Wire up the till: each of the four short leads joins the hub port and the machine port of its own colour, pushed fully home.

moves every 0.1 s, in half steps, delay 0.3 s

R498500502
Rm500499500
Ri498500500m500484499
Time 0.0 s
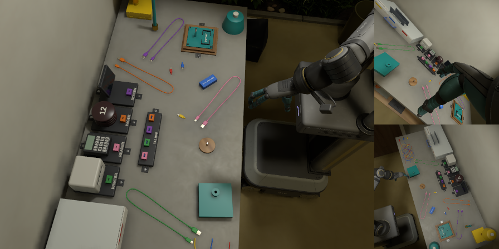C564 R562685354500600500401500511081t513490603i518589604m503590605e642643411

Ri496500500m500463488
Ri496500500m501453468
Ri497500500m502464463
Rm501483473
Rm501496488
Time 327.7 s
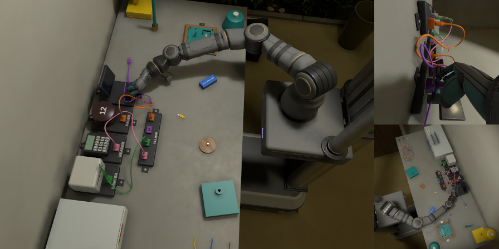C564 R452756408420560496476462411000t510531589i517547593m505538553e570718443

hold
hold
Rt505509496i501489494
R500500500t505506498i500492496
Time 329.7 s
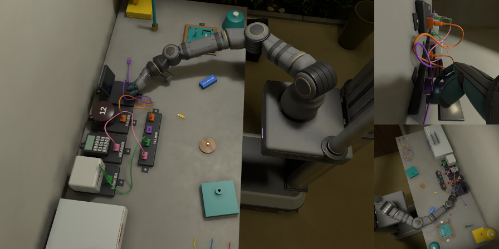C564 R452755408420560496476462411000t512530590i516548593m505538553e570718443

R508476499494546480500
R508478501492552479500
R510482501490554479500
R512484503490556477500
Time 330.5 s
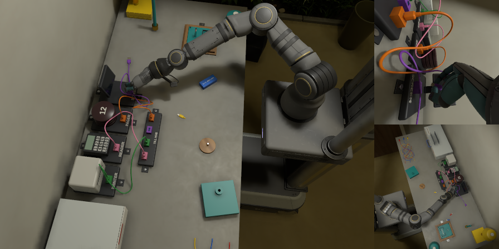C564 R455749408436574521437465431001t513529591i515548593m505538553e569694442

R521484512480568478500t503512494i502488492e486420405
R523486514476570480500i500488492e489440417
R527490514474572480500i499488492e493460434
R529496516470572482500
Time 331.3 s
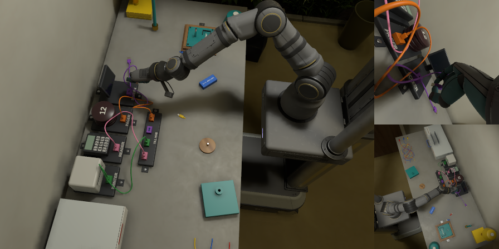C564 R462746412476591533403475498000t513530590i516547593m505538553e564669418

R536510519466570499500i501493496
R538512519466570503500
R538514519466570507500
R540514521467570511500
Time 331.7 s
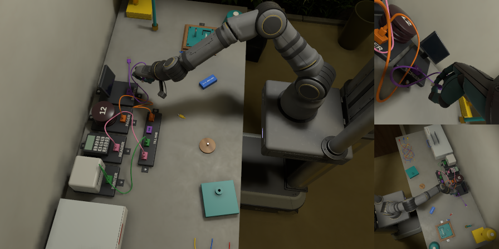C564 R468747415491597522409483538001t514529591i515547593m505538553e564668415

R540516521469570515500
R540518521471570518500
R538520519474570522500
R538522517478570524500
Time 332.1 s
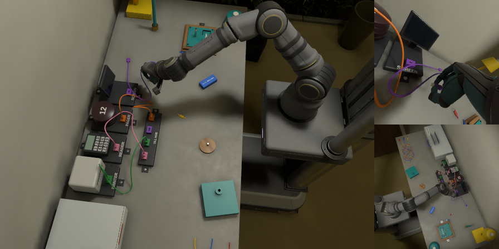C564 R474749417492599507430490571001t514529591i515547593m505538553e564667415

R538524517480570528500e498500500
R535526515484570529500e496504498
R533526513489568531500
R529526510492566531500
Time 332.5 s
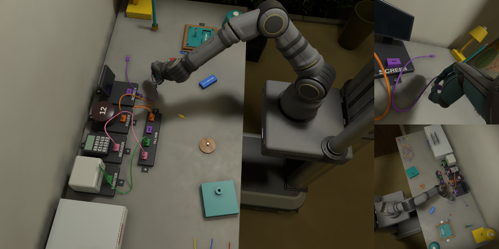C564 R480752420481598497462495592001t514529591i515547593m505538553e565666415

R525526506496562530500
R520526504498560528500
R518524505502558526500
R514524503504556526500
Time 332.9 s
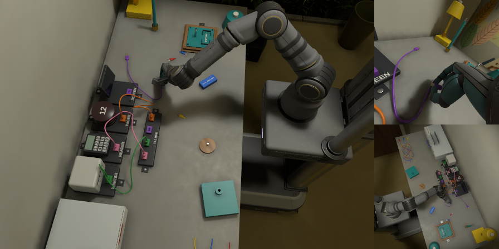C564 R484756421465594501498498600001t514529591i515547593m505538553e564667415

R512522501506552524500
R510524499508548521500
R508528501507542517500
R506528502507534513500
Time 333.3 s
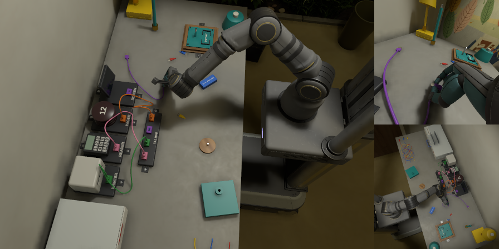C564 R486760423454588514529500596001t514529591i515547593m505538553e560670412

R504522500505522510500
hold
Rt502508497
R502506500t502509496i502492496
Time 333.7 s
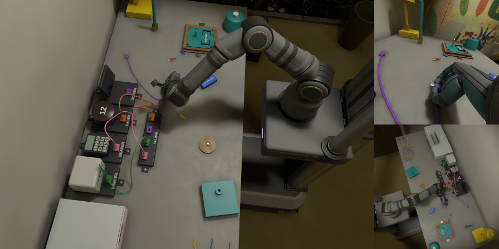C564 R487764423451583528549500587001t514529591i515547593m505538553e556676409

Rt502510495i502491495
Rt502511495i502490495
Rt502512494i501489494
Rt502513494
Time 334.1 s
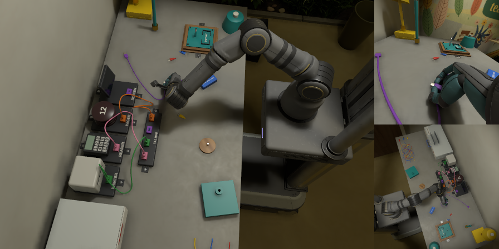C564 R488764423450581530552500585001t514529591i517547592m505538553e554677408

hold
Ri502488493
hold
hold
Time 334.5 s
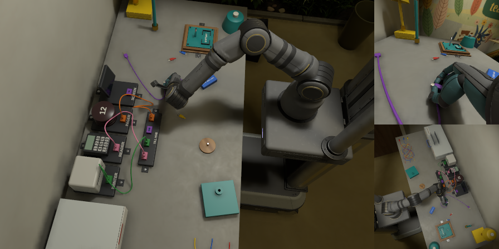C564 R487764423450581531552500585000t514530590i515547592m505538553e554678408

hold
R500500502t502512494
R498496502500500500500t501508496i501494495m500500503
Rt501501499i500501498m500498506
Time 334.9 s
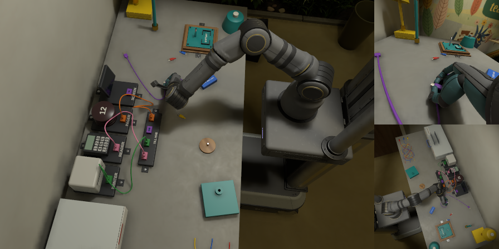C564 R488764423450581531552500585000t514530590i516547592m505538553e554678408

R498494504t500497500i499505499m500500506
R498486502t501496500i499505499m500500505
R502476500500498502500i499504500m500500505
R517470493505488508500m500500503
R537470487507478515500i499500500
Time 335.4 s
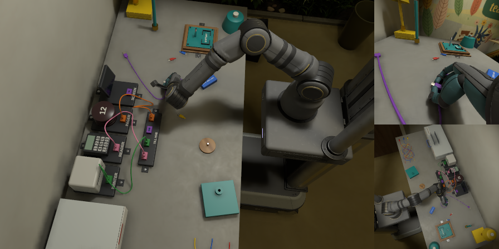C564 R487764423450581531552500585002t514529590i516550592m505536558e554677408

R553470482510468523500
R558474479510466523500i500499500
R547482482507474517500
hold
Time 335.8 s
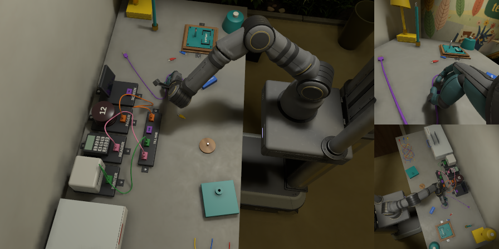C564 R489760422446579530548500588007t515526590i515554591m505537562e557673408

R512496497502494504500
hold
hold
hold
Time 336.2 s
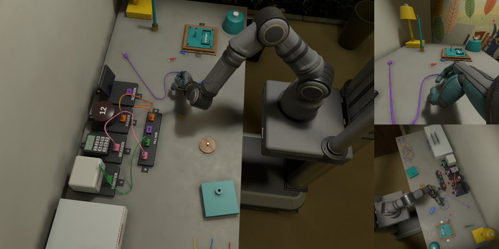C564 R496757420435572524535500594007t515525590i515553591m505537562e563665406

hold
hold
hold
R494490498500486500500
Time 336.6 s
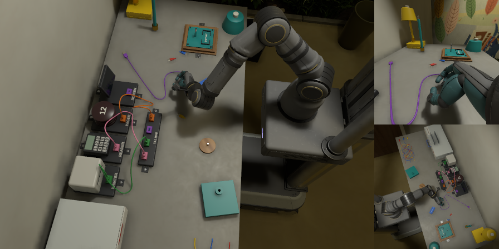C564 R497756419434571524534500594007t515525590i515553591m505537562e564664406

R486480495500472500500
R471470492500456500500
R457464489500448500500
R445460492500438500500e540470517
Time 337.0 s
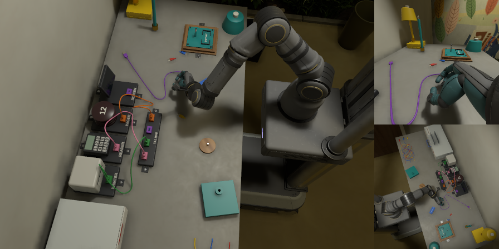C564 R496756419433571523533500595007t515525590i515553591m505537562e564664406

R440456499500430500500e544470522
R451456512500426500500e553470530
R468458525500422500500
R487464537500422500500
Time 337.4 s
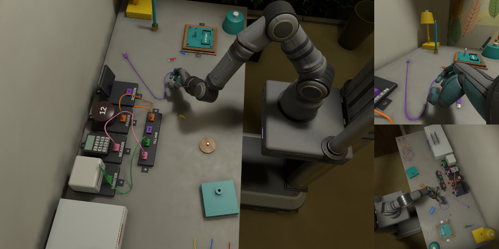C564 R491751417430571506508500600007t515525590i515553591m505537562e569659407

R504472544500420500500
R520482549500420498500
R534492549500420496500
R546502548500420498500
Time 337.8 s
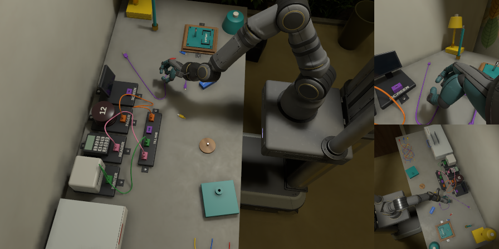C564 R484745419432570478469500595007t515525590i515553591m505537562e577655412

R556506548500422500500
R566510543498422504500
R575516534500424506500e640694643
R578526522500426506500
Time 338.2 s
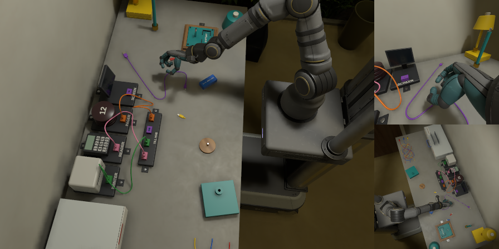C564 R488744424450572452432501573007t515525590i515553591m505537562e588659430

R575538506500432506500
R556550495498444504500
R536556493498458502500
R518544495498474500500
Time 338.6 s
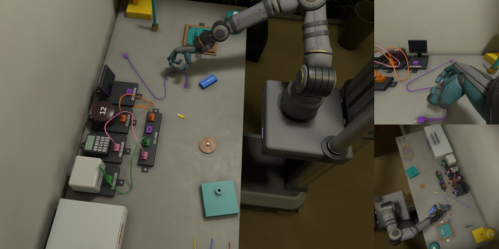C564 R500747428473572436408501540007t515525590i515553591m505537562e609684454

R508528495
hold
R500504498500498500500
hold
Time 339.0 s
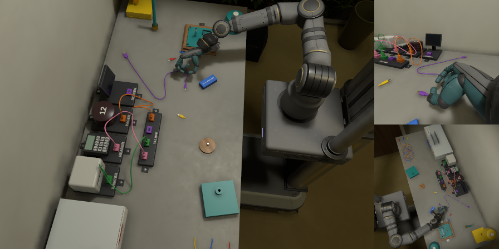C564 R507754427488571431401500516007t515525590i515553591m505537562e614702458

hold
hold
hold
hold
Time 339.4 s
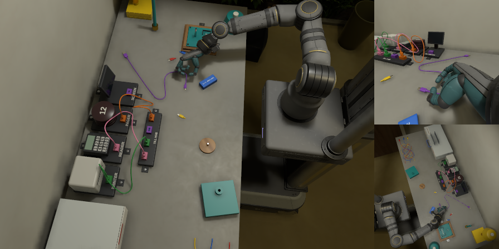C564 R508756427491571430401500512007t515525590i515553591m505537562e614703458

R497504486
R496508472500498500500
R495514462
R495518460
R497526462
R495530468500498500500
R496530478
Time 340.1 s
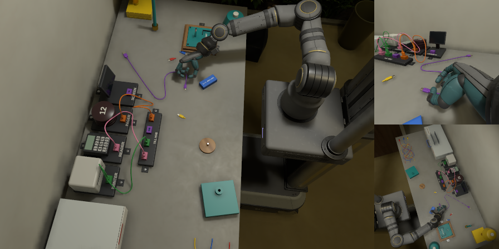C564 R508757424491571430401500512007t515525590i515553591m505537562e613703458

R499528488
R500522496
R500516498
hold
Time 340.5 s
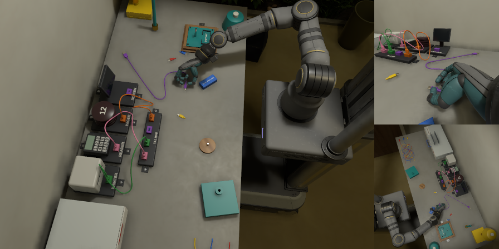C564 R507761419492571430401500511007t515525590i515553591m505537562e610704458

R498506500
hold
hold
Rm499500502
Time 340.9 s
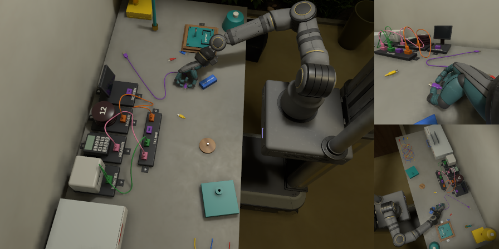C564 R507764418492571430401500511007t515525590i515553591m505537562e610706458

hold
Rt499501500
hold
Ri499501501
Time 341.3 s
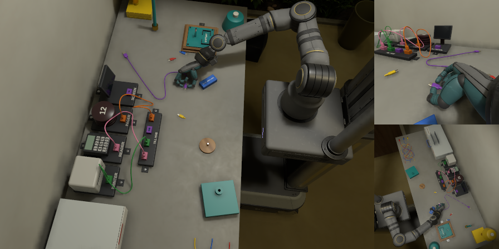C564 R507765418492571430401500511007t515525590i515552591m505536561e610706458

Rm500500502
Ri500501500m500500503
hold
Rt500502500i500497500m500501501
R500504498t500504500i501495500
Rt500504500
Rt500499500i501495500
Rt500499500i500499500m500500501
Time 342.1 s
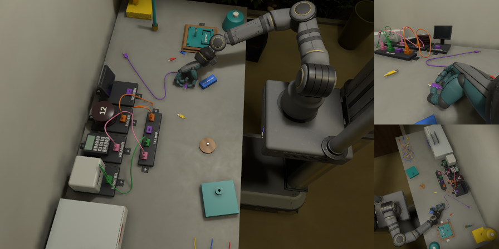C564 R507764418492571430401500511006t515526590i515553591m505536562e610706458

Rt500506497i501494496m500500499
Rt501514493i502488492m500500497
Rt502518489i503484489
Rm500500497
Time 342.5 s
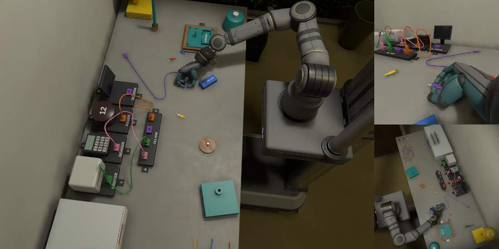C564 R507764418492571430401500511003t515527590i516548592m505537562e610705458

Rt502518490m500500497
Ri503483489
Rm500500497
Rt502518489
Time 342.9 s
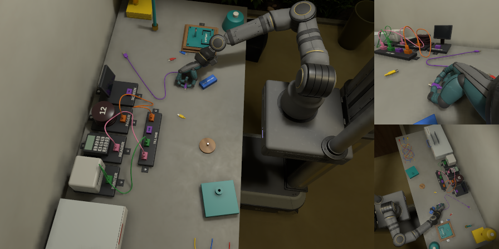C564 R507765418492571430401500511002t515528590i516548591m505537559e610706458

hold
Rm500500498
R500498500
R500476500
R500450498502500498500
R498422498516496497500t501515492i502487491m500501499e499428492
